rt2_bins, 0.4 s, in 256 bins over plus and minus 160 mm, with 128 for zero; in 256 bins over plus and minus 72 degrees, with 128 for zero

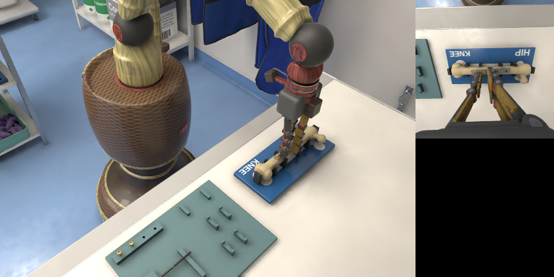R 635 -195 77, 1 -1 -100, 29 96 -1, 13. Base. Camera 757 -825 730, -34 61 -72, 88 48 0

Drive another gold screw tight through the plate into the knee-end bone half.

0 127 132 128 128 129 206 229 128 128 128
